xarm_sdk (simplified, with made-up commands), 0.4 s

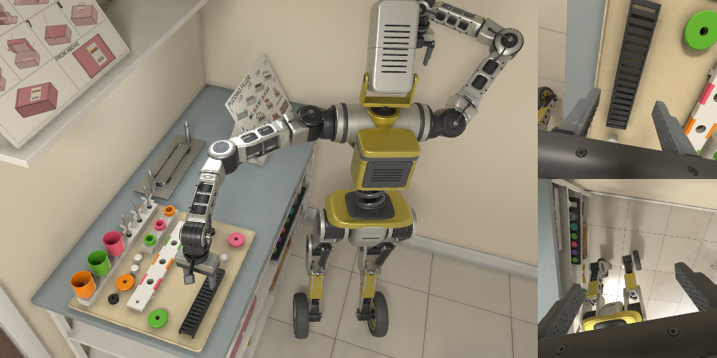R 365 -171 415, 0 0 -100, 0 -100 0, 110. L -358 555 127, 1 0 -100, 36 93 0, 63. Base. Camera -1093 406 1250, 71 -4 -70, -3 -100 2
right.set_servo_cartesian([365.3, -171.0, 414.9, -179.9, 0.0, 0.0])
right.set_gripper_position(850)
left.set_servo_cartesian([-358.1, 554.8, 126.8, 179.9, 0.3, 159.0])
left.set_gripper_position(490)
base.move(0.0, 0.0, 0.0)

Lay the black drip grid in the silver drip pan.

right.set_servo_cartesian([365.6, -170.7, 414.8, -180.0, 0.0, 0.0])
left.set_servo_cartesian([-358.6, 555.1, 122.4, 179.9, 0.0, 159.0])
base.move(-0.1, 0.0, 0.0)
